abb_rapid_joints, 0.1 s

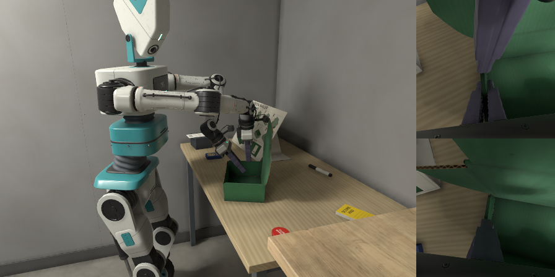R joints 87 -2 -103 66 94 -64 68, 501 111 873, 7 22 -97, 1 -98 -22, 0. L joints 88 26 -129 117 -154 69 -63, 477 116 817, 63 -1 -78, -1 -100 0, 8. Torso joints 387. Base. Camera 474 -1093 1342, -13 95 -29, 99 13 -2
T_ROB_R: MoveAbsJ [86.9,-2.3,-102.9,65.9,93.6,-64.1,67.8], vmax, fine, tool0;
T_ROB_R: g_MoveTo 0.0;
T_ROB_L: MoveAbsJ [88.1,26.3,-128.5,117.2,-153.9,68.8,-62.6], vmax, fine, tool0;
T_ROB_L: g_MoveTo 8.1;
Set_torso [387.5];
Set_base [0.0,0.0,0.0];

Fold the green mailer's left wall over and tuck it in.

T_ROB_R: MoveAbsJ [85.6,-2.5,-103.7,64.8,92.8,-63.3,67.3], vmax, fine, tool0;
T_ROB_L: MoveAbsJ [87.9,26.7,-128.7,116.5,-153.8,67.5,-63.0], vmax, fine, tool0;
T_ROB_L: g_MoveTo 7.6;
Set_torso [386.6];
Set_base [0.0,0.1,0.0];
